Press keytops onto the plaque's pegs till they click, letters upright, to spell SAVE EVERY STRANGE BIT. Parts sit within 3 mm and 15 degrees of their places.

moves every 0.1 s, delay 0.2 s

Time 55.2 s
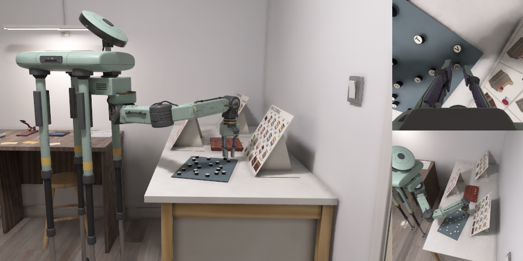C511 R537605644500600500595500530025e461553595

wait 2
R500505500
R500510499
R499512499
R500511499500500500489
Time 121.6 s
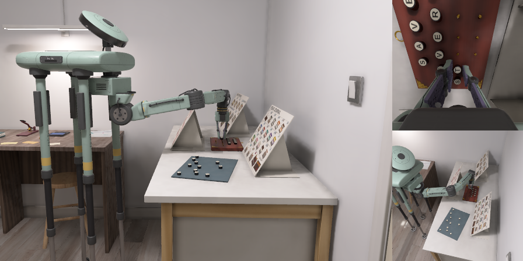C511 R537604752500600500400500501015e495544672

hold
R501501500
R500503500
R500505500
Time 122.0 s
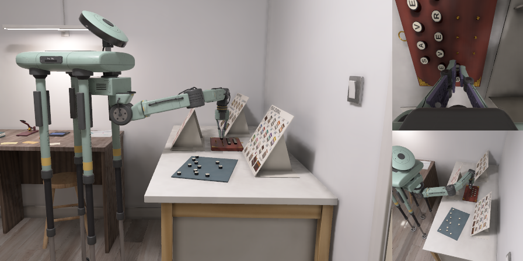C511 R537603752500600500400500501007e495542672

R500512500
R500519500
R500519500
hold
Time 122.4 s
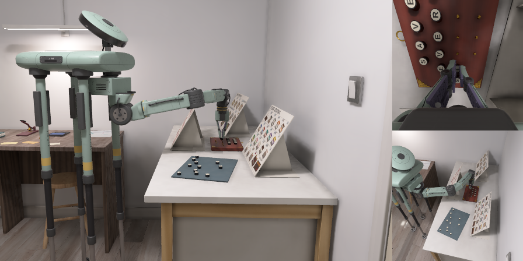C511 R537605752501600501400501502007e495543672

hold
R501504500
R501490498
R501482491500498501500
R500479481500496500518e498487483
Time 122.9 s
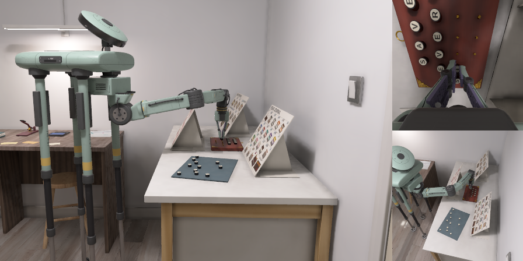C511 R537605752500600500400500501007e495543672

R501486465500494500500e498487468
R502493452500492500500e497491455
R501497442500490501500e494496446
R498498437500488501500e490497442
